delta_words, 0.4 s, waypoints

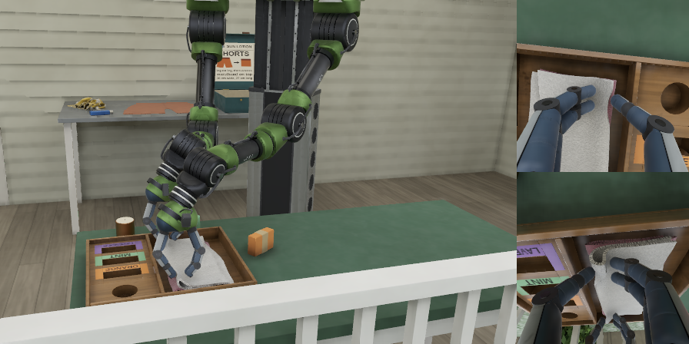R -221 518 1167, 10 95 -29, 95 0 32, 20, tips 0 -19 145, 12 18 147, -12 18 147. L -156 517 978, 10 95 -30, -95 0 -33, 20, tips 0 19 145, 12 -18 147, -12 -18 147. Base. Camera 575, 1 28 96, 100 -3 0

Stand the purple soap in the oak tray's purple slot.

R left 8 up 69 away 7 ccw 1 open 2t500499500i500502500m500501500 L right 10 up 57 near 7 tipaway 2 cw 5 tipright 1 open 24t500513500i500487500m500487500 B500500500
